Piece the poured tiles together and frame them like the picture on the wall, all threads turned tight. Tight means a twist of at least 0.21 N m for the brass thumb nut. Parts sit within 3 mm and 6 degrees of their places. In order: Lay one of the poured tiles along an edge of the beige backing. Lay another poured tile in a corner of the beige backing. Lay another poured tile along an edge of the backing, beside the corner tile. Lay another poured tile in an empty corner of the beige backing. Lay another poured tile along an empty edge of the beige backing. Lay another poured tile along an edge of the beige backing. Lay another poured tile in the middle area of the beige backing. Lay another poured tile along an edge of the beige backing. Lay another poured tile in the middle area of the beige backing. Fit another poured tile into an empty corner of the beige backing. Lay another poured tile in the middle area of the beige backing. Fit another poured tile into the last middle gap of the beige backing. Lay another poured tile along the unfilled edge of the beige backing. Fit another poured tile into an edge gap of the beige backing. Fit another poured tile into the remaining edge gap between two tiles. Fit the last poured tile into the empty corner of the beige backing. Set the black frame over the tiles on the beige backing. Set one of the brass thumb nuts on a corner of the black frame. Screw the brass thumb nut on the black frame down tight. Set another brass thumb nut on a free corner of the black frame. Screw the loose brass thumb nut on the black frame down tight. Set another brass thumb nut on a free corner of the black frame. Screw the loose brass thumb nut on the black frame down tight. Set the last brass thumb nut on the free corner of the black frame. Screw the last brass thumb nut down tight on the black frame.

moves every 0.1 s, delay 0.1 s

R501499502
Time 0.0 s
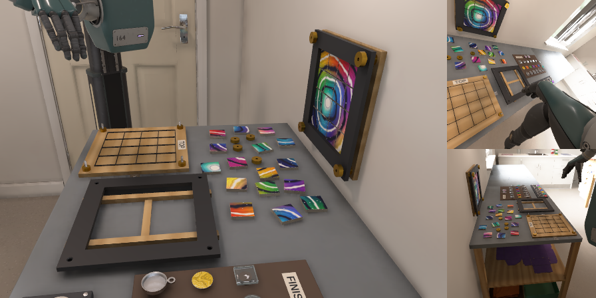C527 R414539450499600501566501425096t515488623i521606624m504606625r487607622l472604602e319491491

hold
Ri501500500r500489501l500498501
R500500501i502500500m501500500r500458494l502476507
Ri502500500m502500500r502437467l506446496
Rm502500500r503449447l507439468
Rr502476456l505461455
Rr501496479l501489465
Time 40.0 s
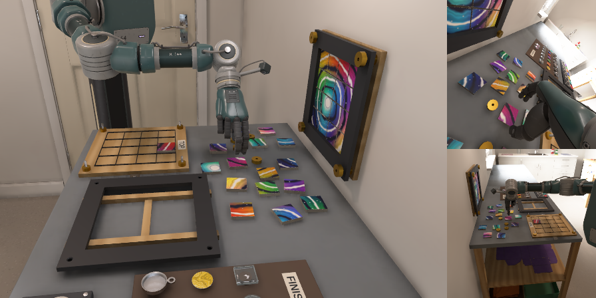C527 R512596449500600500516500401062t515508624i524585625m506585625r490540566l478539560e423546471

R501525501
R500518501
R500512502
R500505501
hold
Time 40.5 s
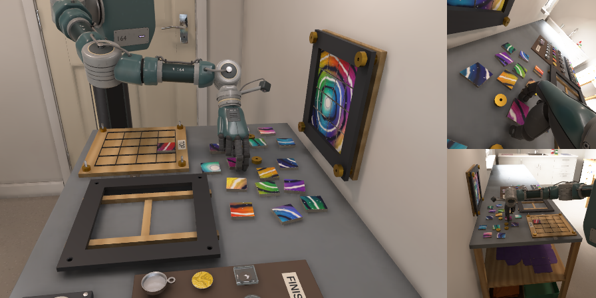C527 R512608450500600500516500401062t515508624i524585625m506585625r490540566l478539560e424551474

Rt500503500i500497500m500497500
Rt500509500i500492500m500492500
Rt500502500i500499500m500499500
Rt501509500i500497500m500497500r500500499l500500499
Rt501515498i499494499m500494499r500500497l501500497
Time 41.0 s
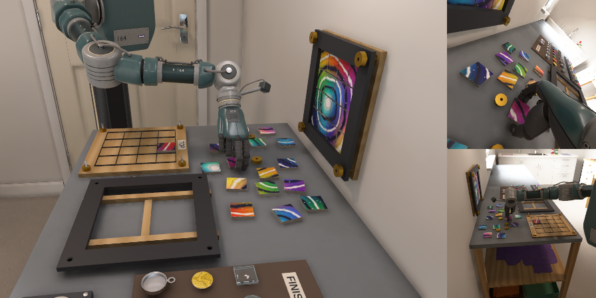C527 R512608450500600500516500401054t515512625i524581626m506581625r490540566l478539560e424551474

Rt501519497i499491499m500491498
R500501501500500501500t501517497i499491499m500491498r500500497l501501497
Rt501515497i500491499m500491498r500500497l501500497
Rm500491499l501500498
Rt501516497r500500497l500500498
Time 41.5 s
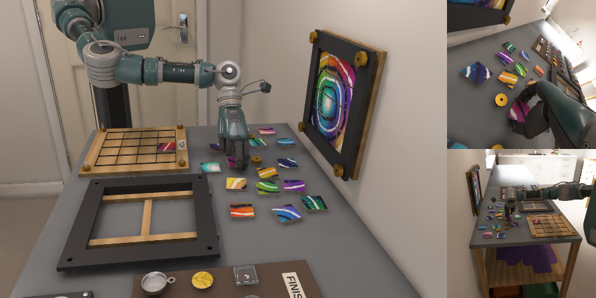C527 R513608450500600500516500401043t515519624i523577625m506577624r490540561l479539555e425551474

Rl500500498
Rr500501497l500500498
R499494502500498500500
R498481502500495500500l500501498e492489492
R490468502500490499500r499501498
R476460502500485500500
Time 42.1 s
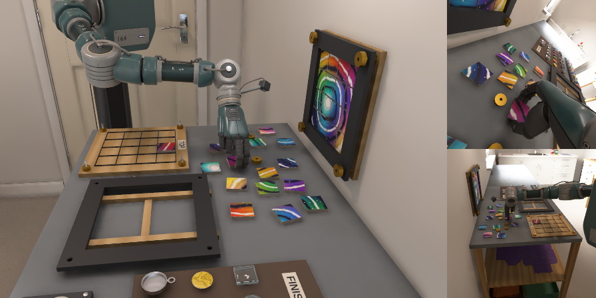C527 R512606450499600500519500402043t515519624i524577625m507577625r490541558l479540552e423550473

R473467502500474500500
R484481502500458500500r500502499l500501499e454490479
R496495502500446500500e460493485
R501499501499443500500e469491489
R490499502499450500500e469491491
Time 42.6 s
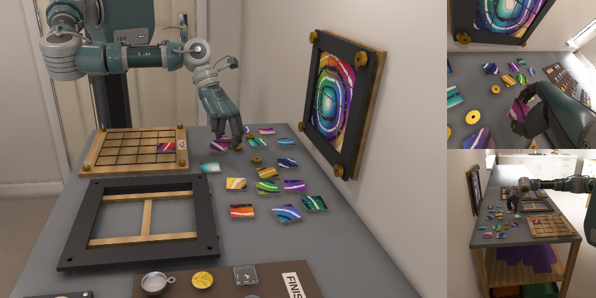C527 R504594450499600500568501427043t515519624i524577625m507577625r490543556l478541551e404544462

R468498503499463499500e456494491
R449497504500475499500e444495492
R440499504501480499500
R440499505501481500500
R443501505500481500500
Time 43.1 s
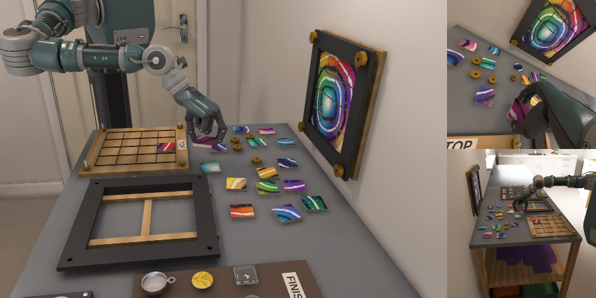C527 R487593451500600499598500479043t515519624i524577625m507577625r490543556l478541551e381540457

R450502504500481501500
R460506504500481501500
R474507503501484501500
R488505502
R497502501500497501500
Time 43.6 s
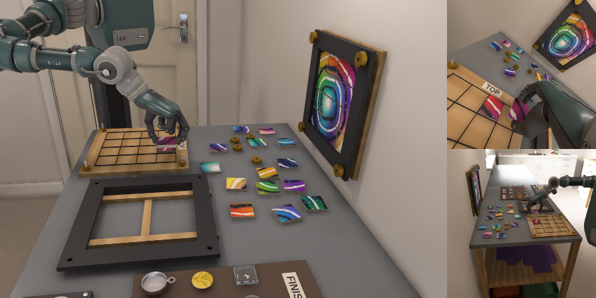C527 R465595452501600500599500511043t515519624i524577625m507577625r490543556l478541551e360540459

hold
R500499501500500500500
hold
hold
R501510503
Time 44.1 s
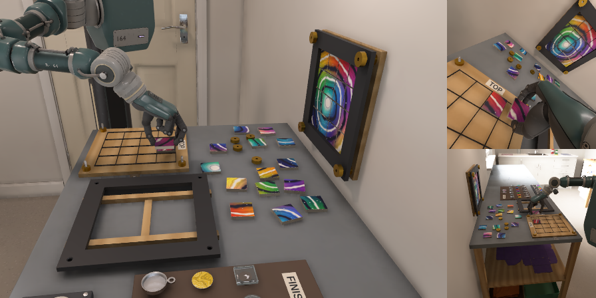C527 R464596452500600500599500514043t515519624i524577625m507577625r490543556l478541551e360540460

R502520504
R501524504
R500518502
R500512501
R500507502t501512498i499494499m499494498
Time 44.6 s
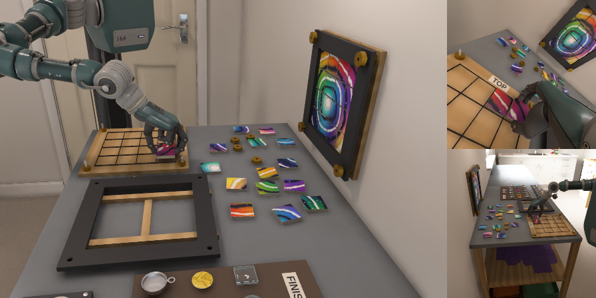C527 R464603452500600500599500514043t515519624i524577625m507577625r490543556l478541551e361543460

R501503502t500504500i500498500m500498500
Rt500499500i500501500m500501500
Rt500499500i500501500
Rt500498500i500502500m500502500
Rt500498500i500502500m500502500
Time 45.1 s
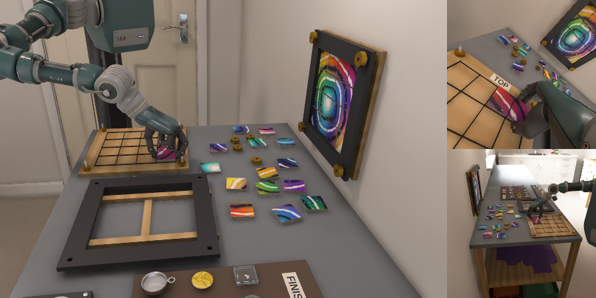C527 R464605452500600500599500514046t515517624i524578625m507578625r490543556l478541551e361544460

Rt500496500i500504500m500504500
Rt500495500i500503500
Rt500495500
hold
Rm500501500
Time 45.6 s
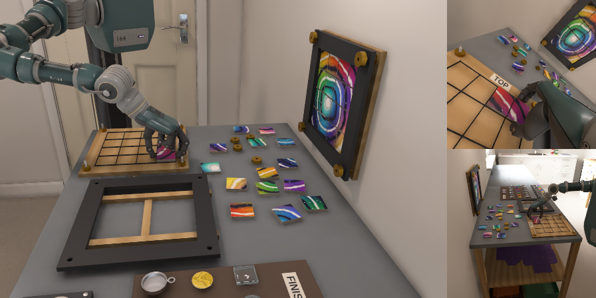C527 R464605452500600500599500514055t515512624i524582625m507582625r490543556l478541551e361544460

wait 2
R500488500500502500500
R499475497500504500500e498488498
R499465486500507500500r500498502l500499501e496485498
R498467473500509500500r500499504l501498505e498486498
R498477457500511500500r500498507l500499504
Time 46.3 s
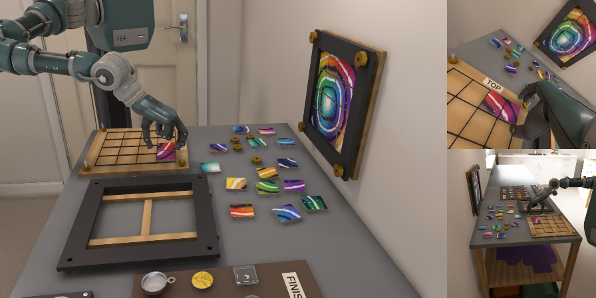C527 R464596449500600500600500507056t515511624i524582625m507583625r490542557l478541551e360540460

R497489449500511500500l501499506
R497498445500511500500r500499503
R497499445499510500500r500500502l501499504
R497499445499510500500r500500502l500500502
R497499445499510500500r500500502
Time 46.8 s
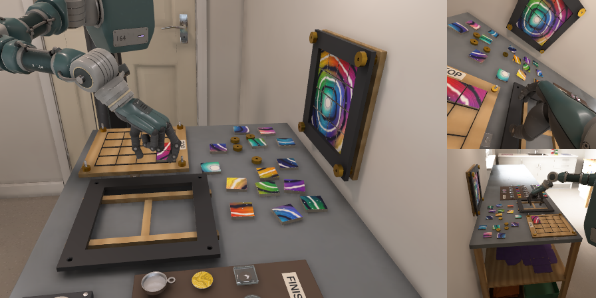C527 R463592422500600501599500489056t515511624i524582625m507583625r490541563l479539559e364539458

R497500447500511500500r500500502
R497500451500511500500
R498499459499511500500e526497498
R498499469499510500500e523497498
R499499483e515497499
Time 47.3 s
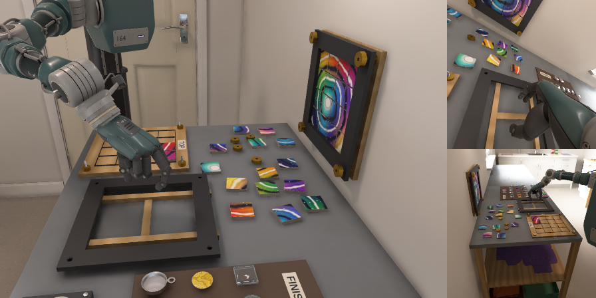C527 R463592397500600501596500470056t515511624i524582625m507583625r490541566l479539559e377539457

R499499494499503500500e507500500
hold
hold
hold
B502503502
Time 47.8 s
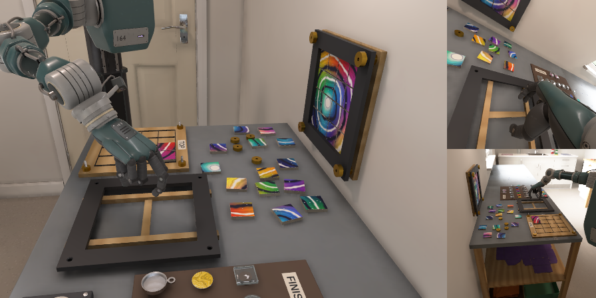C527 R462592394500600500594500466056t515511624i524582625m507583625r490541566l479539559e380538457

B507512507
B514525515
B522538523
B527548529
B531555533
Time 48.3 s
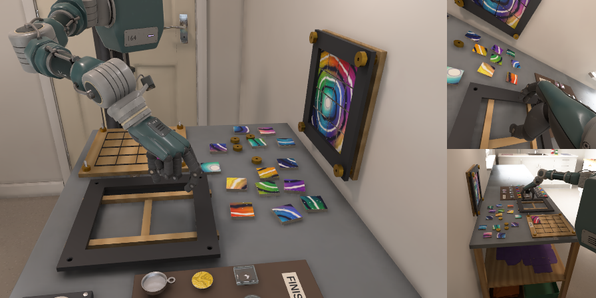C527 R482592399500600500596500471056t515511624i524582625m507583625r490541566l479539559e394538458

R499499502 B532557534
B531556533
B527550529
B522541524
B516529518
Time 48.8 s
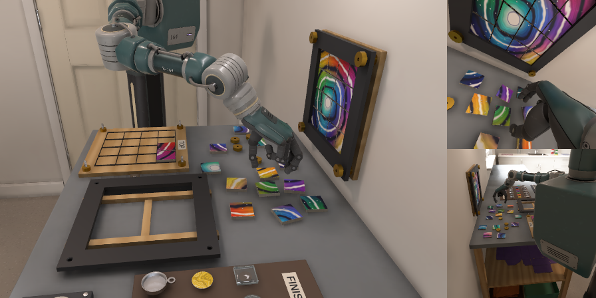C527 R533592417500600500598500482056t515511624i524582625m507583625r490541566l479539559e438538466

B509516510
hold
hold
hold
hold
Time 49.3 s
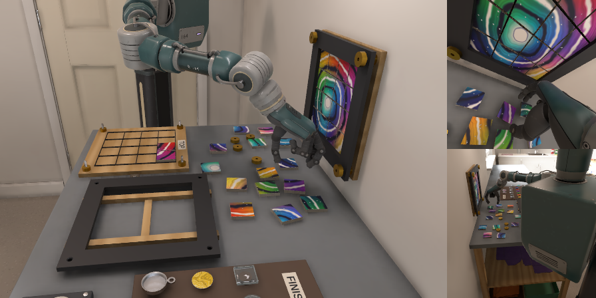C527 R542592422500600500599500484056t515511624i524582625m507583625r490541566l479539559e450538469

hold
hold
hold
hold
hold
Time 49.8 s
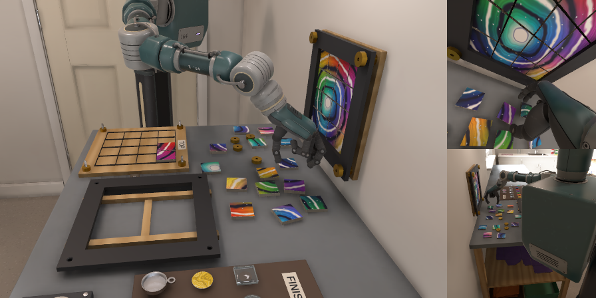C527 R543592422500600500599500484056t515511624i524582625m507583625r490541566l479539559e450538469

R503505503500499500500
R505510503500498500500
R505510504
hold
hold
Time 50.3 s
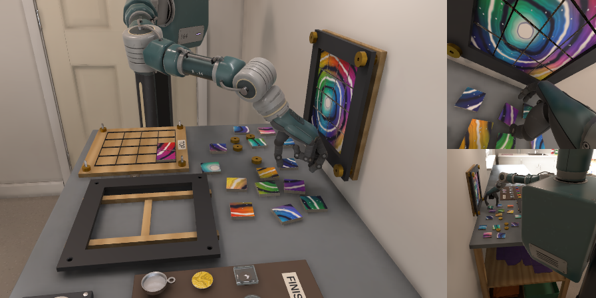C527 R545595423500600501599500486056t515511624i524582625m507583625r490541566l479539559e453540470

hold
hold
hold
R501512501499499500500
R501525502
R501531502
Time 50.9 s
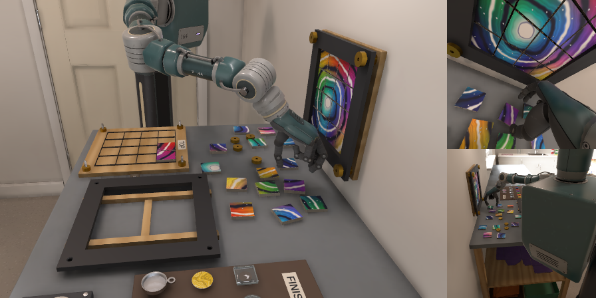C527 R545596422500600500599500486056t515511624i524582625m507583625r490541566l479539559e453540470

R500525502
R499518501
R499512502
R500504502
R500501502500500501500t500501500
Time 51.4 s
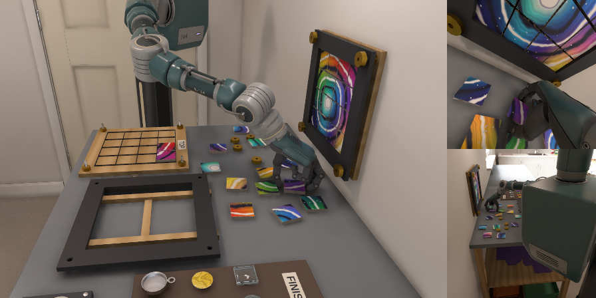C527 R545608422500600500599500487057t515511624i524582625m507583625r490541566l479539559e456546472

hold
R499501502t500504500i500497500m500497500
Rt500506500i500495500m500495500
Ri500495500
Rt500505500i500495500m500495500
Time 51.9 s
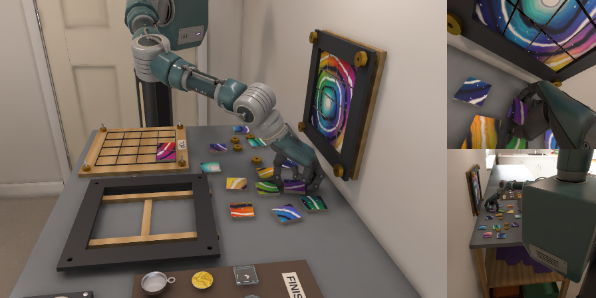C527 R545608422500600500599500487053t515512624i524579625m507581625r490541566l479539559e456546472

Rt500505500m500495500
hold
Rt500505500
Rt501506500i500498500
Rt501513499i499495500m500495499r500500497l500500498
Rt501519497i499492499m499493498l501500497
Rt501518497r500500497
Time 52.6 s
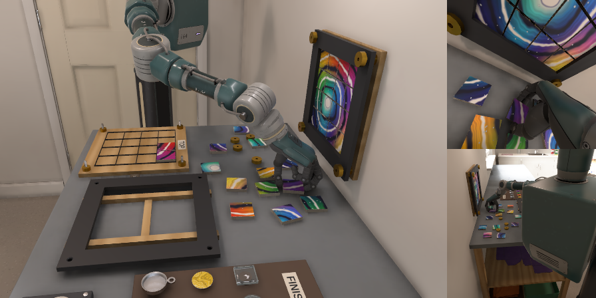C527 R545608422499600500599501487045t515515624i524575625m507575625r490541565l478539559e457546472

Rt501518497i499490498m500491498r500500497l501501497
Rt501516497i499491498r500500497
Rt501515498i499492499l500500498
Rt501514498m499493498r500500497l500500498
Rt501514498i500493499l500500498
R499494502t501513499i500494499m500494499r500501497l500501498
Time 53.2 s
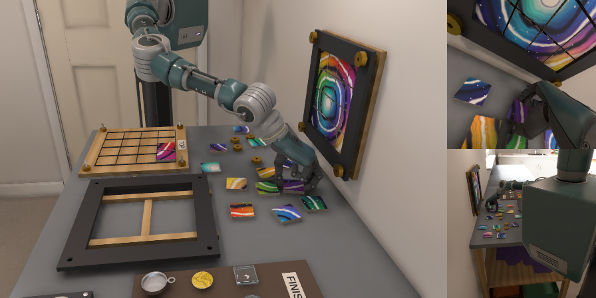C527 R545608423499600500599501487043t515516624i523574625m507574625r490541560l479540554e457546472

R498482502t501512499l500501498
R490466504t500512499i499495499m500495499
R477457509t500511498r499501499l500501499e463479489
R462463514t500510499
R451477517t501509499i500496500m500496499r499501499
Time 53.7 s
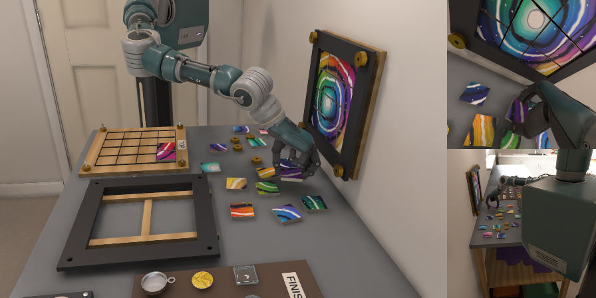C527 R541598424499600500599501487044t515516625i524574625m506574625r490542557l478541551e448541469

R444492519t501510499
R442498520500500500500m500495499
R442500520
R442500520
R442500520
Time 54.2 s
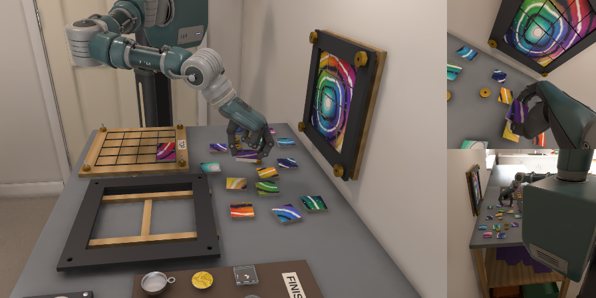C527 R514592431500600499599500486044t515515625i524574626m507575625r489542556l478542551e417536469

R442500520t500509499m500496499r500501500
R442499520t500508499r500500501l500500501
R442500519
R442500519500498500500
R442500519500495498500e458477530
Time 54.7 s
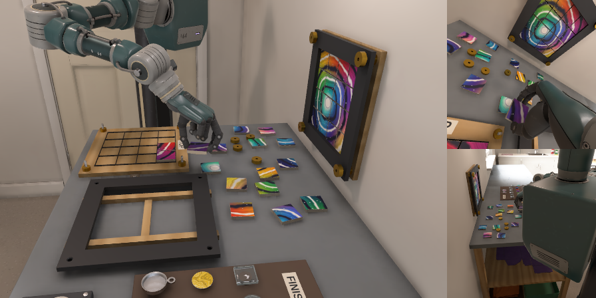C527 R485592440500600499599500486044t515515624i524574626m507575625r490542557l478542552e390528480

R443500519500492496500t501508499
R444500519500488494500
R451504516500485493500
R463510512500484492500
R478511507501487493500
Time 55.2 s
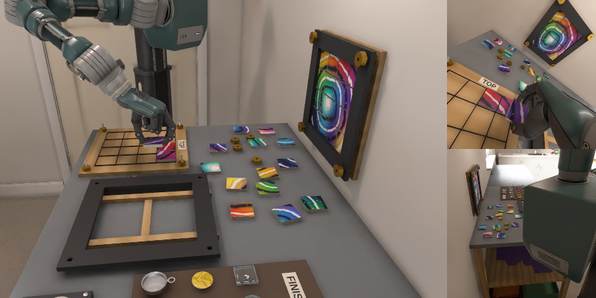C527 R457593448508600500600492502044t515515624i524574626m507575625r490542557l478542552e371517495

R491506503501493496500
R499501501500497499500
hold
hold
R501508502500501500500
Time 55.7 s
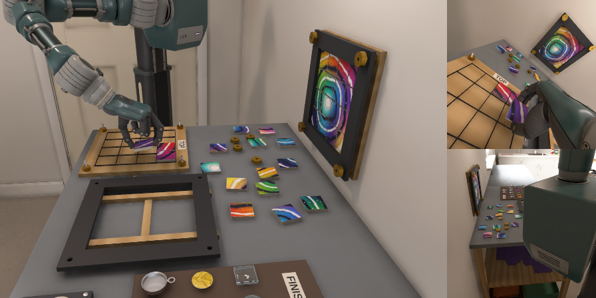C527 R451596450515599502598485514044t515515624i524574626m507575625r490542557l478542552e370518497

R502516502500502500500
R502518502
R501514501
R500509501
R500506502t500507499i500497499m500497499
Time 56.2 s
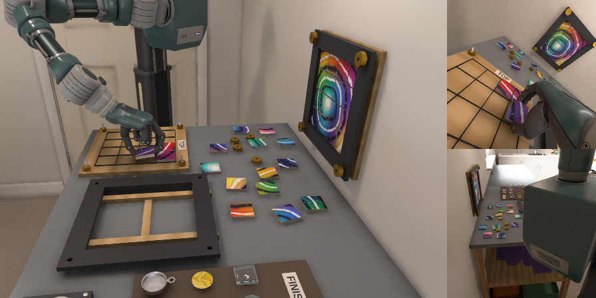C527 R452602450515599502598485512044t515515624i524574626m507575625r490542557l478542552e371519495

Rt500502500i500499500m500499500
Rt500499500i500501500m500501500
R500499501t500499500i500501500m500501500
Rt500498500i500502500m500502500
Rt500498500i500503500m500503500
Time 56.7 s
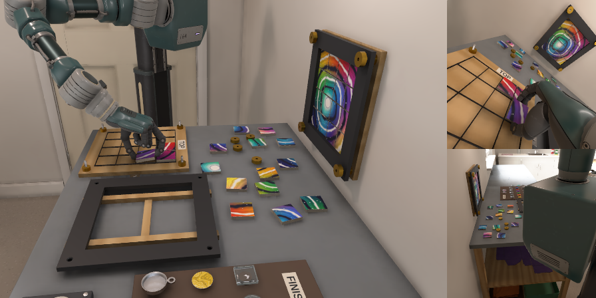C527 R452604450515599502598485512047t515514624i524575626m507576626r490542557l478542552e372520494

Rt500494500i500507500m500507500r500499501l500499501
Rt500496500m500505500r500500502l501499504
Rr500498506l500500503
Rl501499504
Rt501499500r500500504l501499504
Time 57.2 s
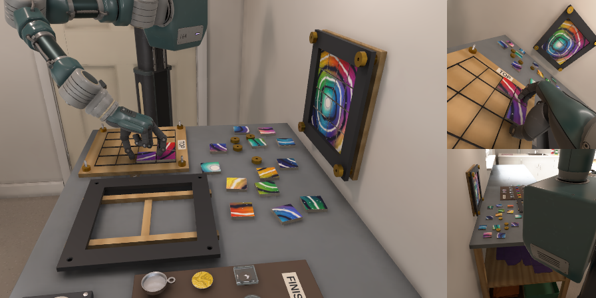C527 R452604450515599502598485512058t515510624i524582626m507582626r490541561l478541555e372520494

Rr500500502
Rr500500502l501499502
Rr500500502
hold
Rt500499500r500500501l500500501
R501493501t500495500i500503500m499503500
R502482501500500501500
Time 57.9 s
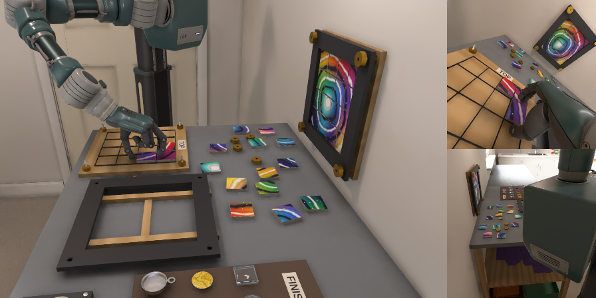C527 R452604450514599502598485512058t515509624i524583626m507582626r490540566l479539560e372520494

R511472499t500498500
R525470497500500502500t500502500
R540476494500500502500t500503500
R551488492500500503500
R555496490
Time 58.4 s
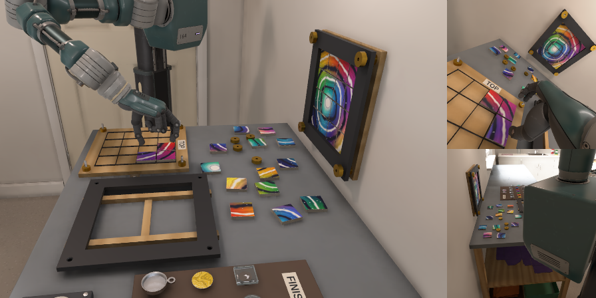C527 R463592448512599502599488512063t515507624i524585626m506585626r490540566l479539560e374519492

R557499490500500502500
R556499490499500502500
R556499491499500502500
R556499492499500502500
R556499491499500502500e548513477
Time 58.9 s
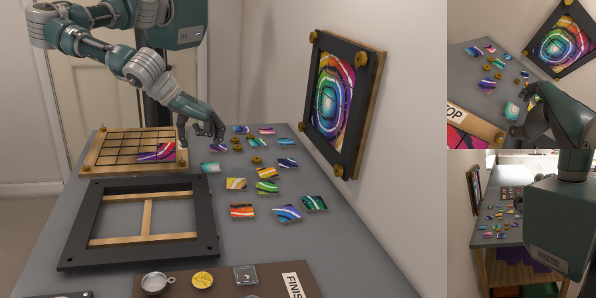C527 R491592443507600502599493512062t515508624i524585626m506585626r490540566l479539560e392529478

R556499491499500502500e551508479
R555498491499500502500
R554499491499500502500
R552499492500500503500
R544503493
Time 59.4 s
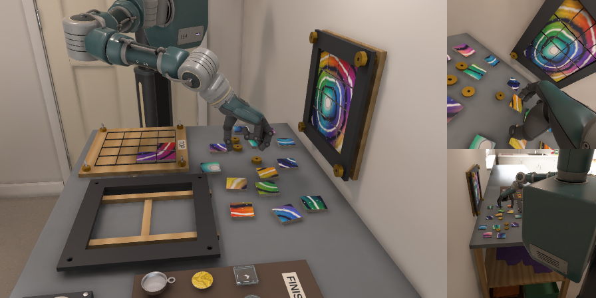C527 R519592438503600501599497513062t515508624i524585626m506585626r490540566l479539560e418534469

R533508496499500502500
R518510498
R507506500499500501500
hold
R500499502
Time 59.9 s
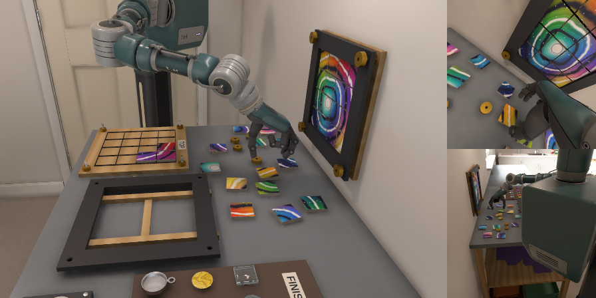C527 R531596436500600501599500513062t515508624i524585626m506585626r490540566l479539560e435536467

hold
R500501502
R499512501500499500500
R499524502
R499529502
